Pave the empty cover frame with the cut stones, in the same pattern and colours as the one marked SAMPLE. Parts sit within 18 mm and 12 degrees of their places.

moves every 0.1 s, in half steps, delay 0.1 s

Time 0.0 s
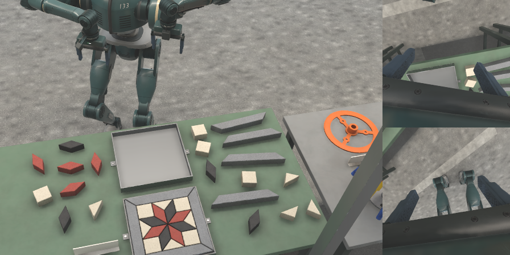C549 R419835625500600501402500519110e354785663 L497822635500600500598500481110e553782683

hold
R500496500 L500496500
R500484500e500484500 L500484500e500484500
R500468500e500466500 L500468500e500466500
R500454500e500456500 L500454500e500456500
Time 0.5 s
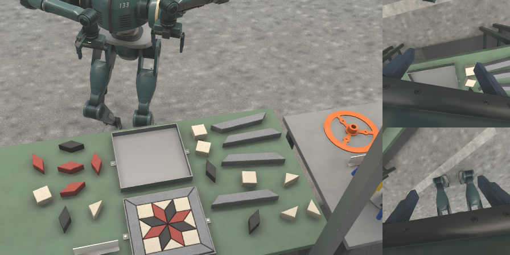C549 R419833625500600501402500519110e354784663 L497820635500600500598500481110e553781683

R500448500e502454502 L500448500e498454500
R500450500e502456502 L500450500e498456500
R500458500e500460500 L500458500e500458500
R500462500e500460500 L500462500e500460500
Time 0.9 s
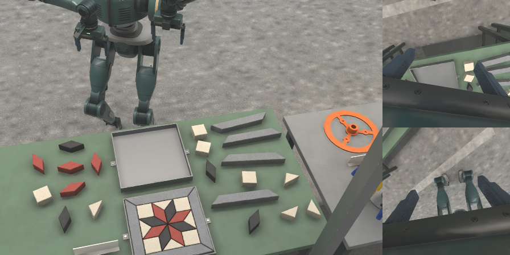C549 R419822625500600501402500519110e354774663 L497809635500600500598500481110e552771683

R500462500e500460500 L500462500e500460500
R500462500e500462500 L500462500e500460500
R500464500e500462500 L500464500e500462500
R500472500e498466498 L500472500e502466498
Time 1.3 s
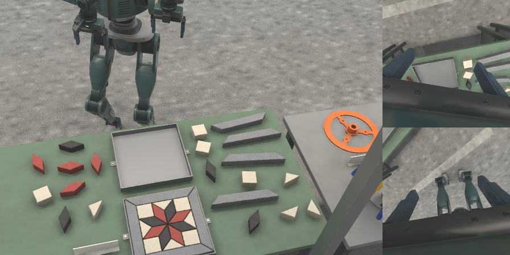C549 R419813625500600501402500519110e354765663 L497800635500600500598500481110e552762684

R500484500e498476498 L500484500e504478498
hold
hold
hold
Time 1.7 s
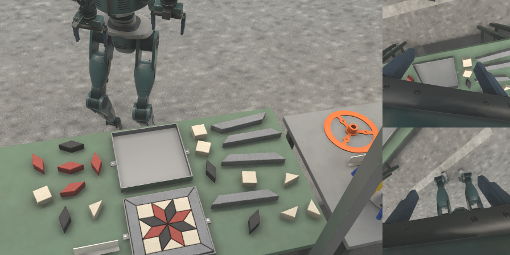C549 R419810625500600501402500519110e354760663 L497797635500600500598500481110e553757683

hold
hold
B503501501
B510504504
B518508508
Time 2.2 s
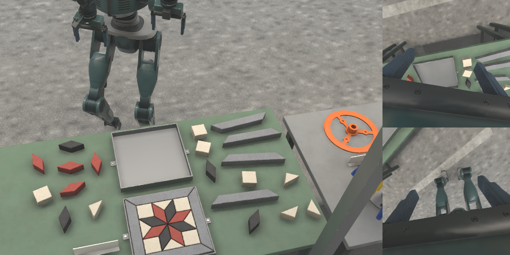C549 R419810625500600501402500519110e354760662 L497797635500600499598500481110e553757683

B527513511
B535516514
B542519517
B548522519
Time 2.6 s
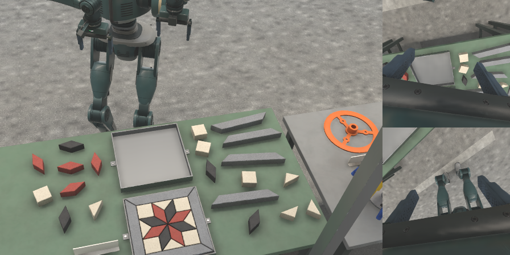C549 R426810610500600500401500515110e359760648 L504797623500600499599500485110e557757675

B553525521
B557526523
B559527525
B560528525
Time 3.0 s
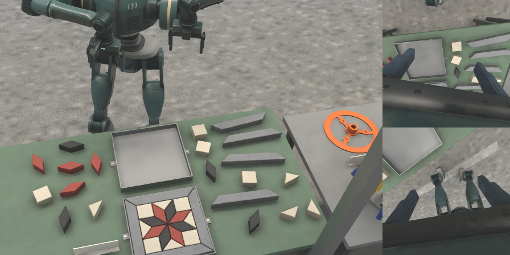C549 R441810584500600501400500508110e371760618 L518797602500600499600500491110e566757658

B561529525
B559528524
B557527523
B555526523
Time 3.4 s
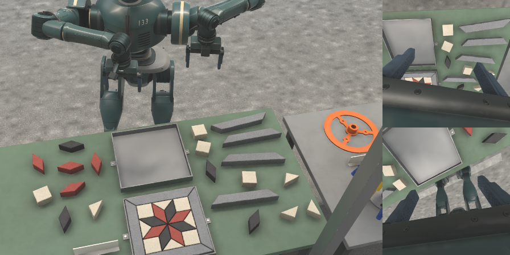C549 R457810559499600501400499502110e387760585 L533797582500600500600500498110e579757640

B550523521
B545520518
B537517515
B530514512
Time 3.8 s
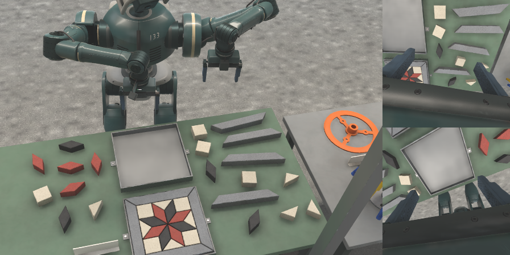C549 R476810534499600501400499494110e402760558 L550797562500600500600500505110e590757625

B523510509
B515506506
B506503503
hold
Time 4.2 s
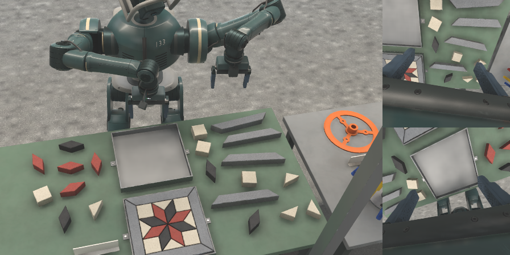C549 R483810526499600501400499492110e410760545 L556797556500600500600500508110e596757618

hold
hold
hold
hold
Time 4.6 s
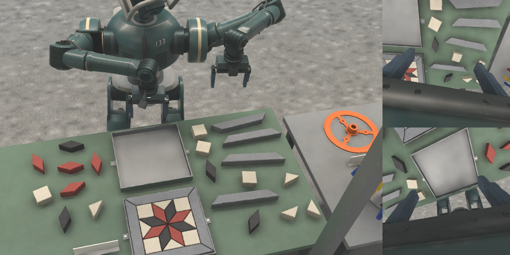C549 R483810527500600501400500492110e410760545 L556797557500600499600500508110e596757618

hold
hold
L502500498500498500500
L508500498498494502500
L518502497498488502500
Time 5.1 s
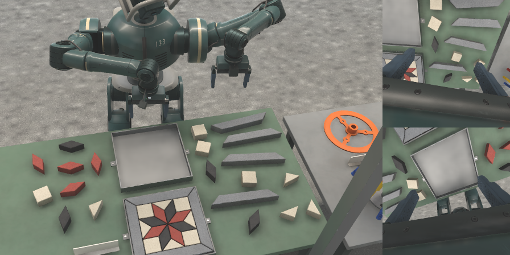C549 R483810526500600501400500492110e410760545 L556797556500600499600500509110e596757618

L528504493496482504500e507514514
L538506489494476506500e511518520
L546510490494470506500e515526521
L554514490494464508500e517534523
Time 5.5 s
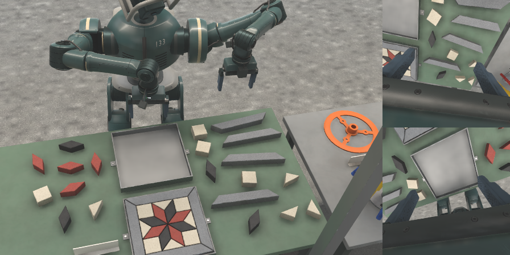C549 R483810526500600501400500492110e410760545 L563798555496600495597505524110e598760621

L560520490496460510500e517540523
L564528488496456510500e519546521
L567536486496454512500e519552519
L565544486497454514500e518556511
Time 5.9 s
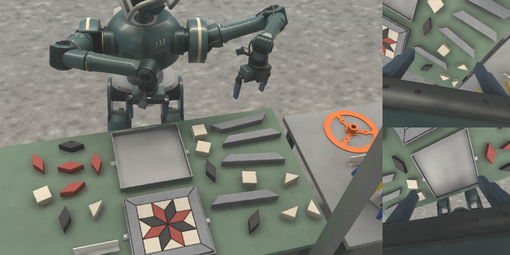C549 R483810526500600501400500492110e410760545 L577803552491599490584514553110e603769626

L561554484501452514500e518562507
L555564482503452514500
L545572480506456512500e512564490
L535578475508458512500e511564480
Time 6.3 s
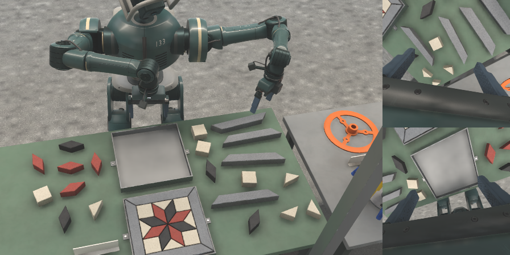C549 R483810526500600501400500492110e410760545 L589816549483598486558521579110e607783628

L525580471510462510500e509564474
L513578464510466506500e505562468
Re500498500 L501580462512468504500e502556458
L493576460512472502500e498548452
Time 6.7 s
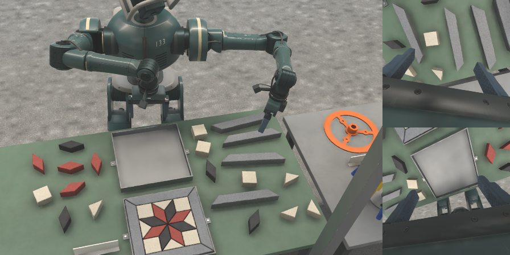C549 R483810527500600501400500492110e410760545 L594834542480597489531517593110e608797622

L488570456512476498500e494542444
L484564455512478494500e492530446
L482552457510482492500e490520446
L479544459508486490500e488518448
